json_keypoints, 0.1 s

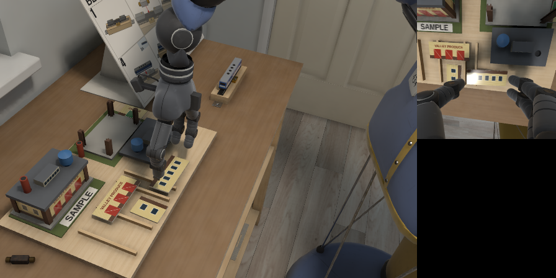R 636 66 79, 4 8 -100, -31 -95 -9, 90, tips 0 -57 177, 15 55 178, -15 56 178. Camera 562 670 667, 0 -74 -67, -100 -6 6
{"arm": {"points": [631.8, 55.6, 198.0, 653.1, 117.9, 83.6, 619.4, 13.4, 73.5], "thumb": [0.0, -57.1, 176.8], "index": [15.2, 55.4, 178.3], "middle": [-15.2, 55.9, 178.3]}}

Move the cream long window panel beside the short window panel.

{"arm": {"points": [631.8, 55.3, 197.4, 653.2, 117.6, 82.9, 619.3, 13.0, 72.9], "thumb": [0.0, -57.4, 176.8], "index": [15.2, 55.8, 178.3], "middle": [-15.2, 55.6, 178.1]}}
